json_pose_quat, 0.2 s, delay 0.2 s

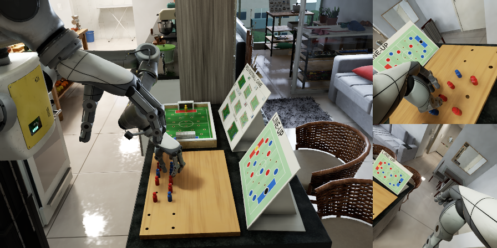R 519 -475 483, 0 0 -100, 100 0 0, 104, tips 9 -10 133, 25 112 135, 7 113 135, -11 113 131. L 547 -19 79, 0 1 -100, -91 41 1, 21, tips 15 -32 135, 26 -70 135, 7 -70 135, -11 -44 72. Base. Camera 642 -943 730, -2 89 -45, 100 0 -5
{"right": {"position": [0.519, -0.475, 0.483], "rotation": [0.001, -0.707, -0.707, 0.000], "gripper": 0.104, "thumb": [0.009, -0.010, 0.133], "index": [0.025, 0.112, 0.135], "middle": [0.007, 0.113, 0.135], "ring": [-0.011, 0.113, 0.131]}, "left": {"position": [0.547, -0.019, 0.079], "rotation": [0.001, -0.543, 0.839, 0.004], "gripper": 0.021, "thumb": [0.015, -0.032, 0.135], "index": [0.026, -0.070, 0.135], "middle": [0.007, -0.070, 0.135], "ring": [-0.011, -0.044, 0.072]}, "base": [0.000, 0.000, 0.000]}

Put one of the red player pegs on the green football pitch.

{"left": {"position": [0.550, -0.017, 0.045], "rotation": [-0.001, -0.543, 0.839, 0.000], "thumb": [0.015, -0.032, 0.134], "index": [0.026, -0.070, 0.136]}}
